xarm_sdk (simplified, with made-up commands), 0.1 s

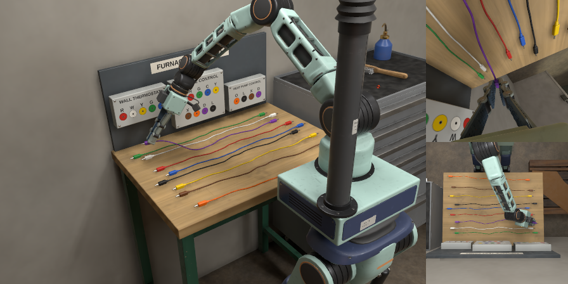R 621 293 104, 14 56 -82, -97 24 0, 11. Base. Camera -622 742 785, 77 -42 -48, -51 -86 -6
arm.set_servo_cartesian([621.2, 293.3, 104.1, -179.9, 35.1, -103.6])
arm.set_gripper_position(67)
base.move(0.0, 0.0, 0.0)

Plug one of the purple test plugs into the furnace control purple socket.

arm.set_servo_cartesian([628.5, 263.3, 131.1, -179.9, 35.1, -112.6])
arm.set_gripper_position(2)
base.move(-0.1, -0.2, 0.0)
